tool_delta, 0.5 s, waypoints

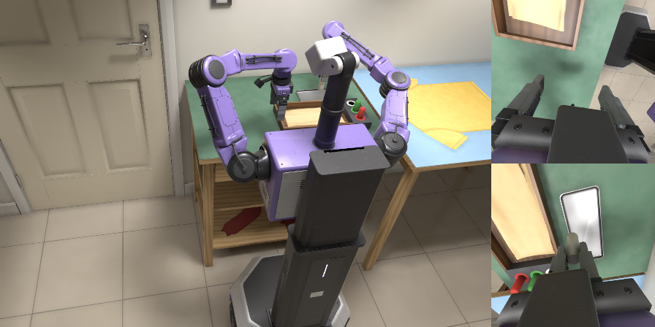R 391 958 1550, 0 100 1, -18 -1 98, 23. L 176 946 1283, 0 100 0, 18 0 -98, 94. Base. Camera 1087, 4 69 72, 100 -6 0

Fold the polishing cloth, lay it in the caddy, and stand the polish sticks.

R398430500501500500478 L500500500 B500500500
